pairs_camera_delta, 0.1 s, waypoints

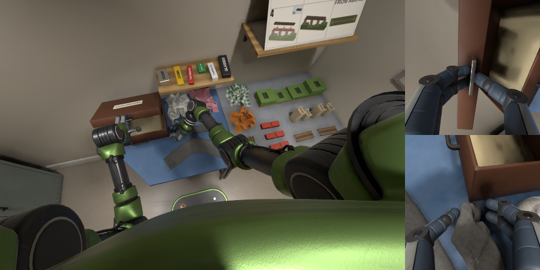R -169 -14 981, -66 26 70, -10 -96 26, 40, tips 0 -29 146, 12 28 147, -12 28 147. L -369 -69 802, -21 -57 79, 11 79 60, 3, tips 0 10 143, 12 -11 146, -12 -11 145. Base. Camera 939, 0 -41 -91

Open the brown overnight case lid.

R: position x=+1 y=+0 z=+0 rotation rx=-0.1 ry=-0.2 rz=+0.0 thumb thumb_x=+0 thumb_y=+1 thumb_z=+0 index index_x=+0 index_y=+0 index_z=+0 middle middle_x=+0 middle_y=+0 middle_z=+0 | L: position x=-2 y=-10 z=-7 rotation rx=+0.3 ry=+0.0 rz=+0.0 grip=-2 thumb thumb_x=+0 thumb_y=-4 thumb_z=-1 index index_x=+0 index_y=+1 index_z=+0 middle middle_x=+0 middle_y=+1 middle_z=+0 | base forward=+0 left=+0 turn_left=+0.0
